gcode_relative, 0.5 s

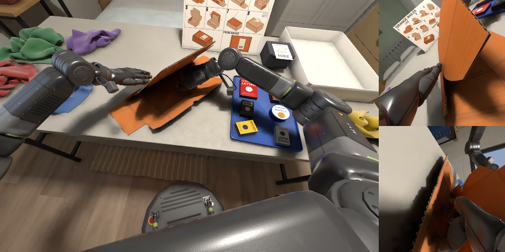R 577 -116 792, 55 22 -81, -31 95 5, 40, tips 10 11 119, 15 88 122, 6 44 74, -10 40 66, -21 39 60. L 566 103 806, 3 -5 -100, -68 73 -6, 29, tips 56 -104 73, 26 -142 99, 4 -153 102, -17 -144 98, -40 -122 85. Base. Camera 141 -17 1247, 46 -14 -88, -22 -97 4

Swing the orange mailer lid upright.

T1 G91 G1 X-0.3 Y0.3 Z0.3 A0.0 B0.0 C0.0 S42.1
T2 G91 G1 X-11.8 Y-7.1 Z-13.3 A0.0 B0.0 C0.0 S31.1
T2 M100 (thumb) -0.2 0.0 0.6
